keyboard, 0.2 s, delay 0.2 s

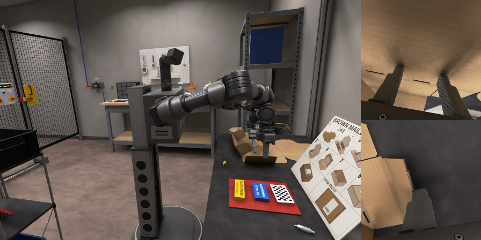R 388 405 867, 0 100 -1, -18 -1 -98, 0. L 438 457 1043, -9 81 -58, 99 -1 -16, 51. Base. Camera 476, -1 24 97, 100 5 0

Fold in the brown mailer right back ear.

R> d38 f6 w9 l3
